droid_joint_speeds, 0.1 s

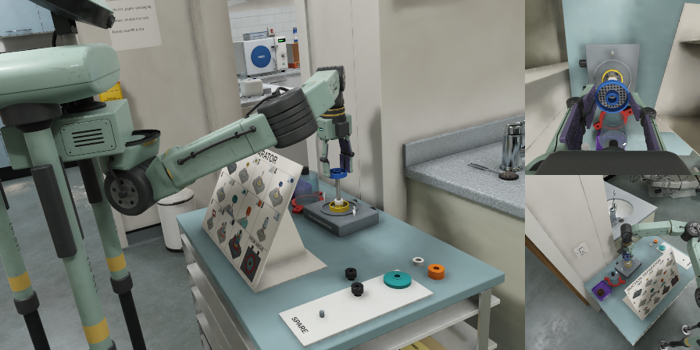R joints 28 109 -88 91 -70 91 -44, 732 177 164, 0 0 -100, -95 -30 0, 54. Torso joints 608. Base. Camera 370 -918 547, 13 94 -32, 98 -18 -12

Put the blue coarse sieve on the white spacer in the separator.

[0.00, -0.06, -0.06, 0.06, -0.07, -0.08, 0.03, 0.62, 0.000, 0.000, 0.000, 0.00]
